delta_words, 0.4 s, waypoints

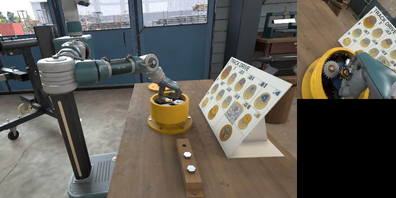R 77 350 748, -1 100 0, 95 1 33, 24, tips 16 19 107, 16 74 108, 6 44 74, -10 40 64, -22 40 59. Base. Camera 453, -2 40 92, 100 6 0

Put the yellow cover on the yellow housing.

R left 1 up 57 away 1t500500500i500499500m500500500r500500501l500500500
